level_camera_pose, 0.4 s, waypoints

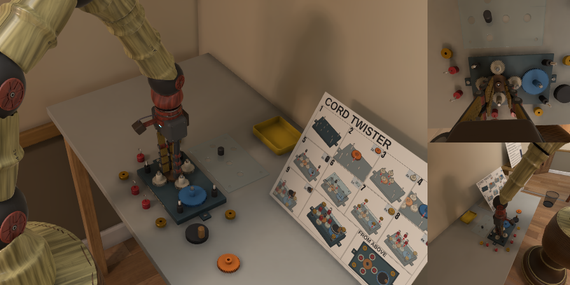R -115 985 1093, 0 100 1, 54 0 -84, 26. Base. Camera 1034, -1 64 77, 100 1 0
R471746523500600501554500416026 B500500500

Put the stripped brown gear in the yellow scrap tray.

R471746523500600501554500416000
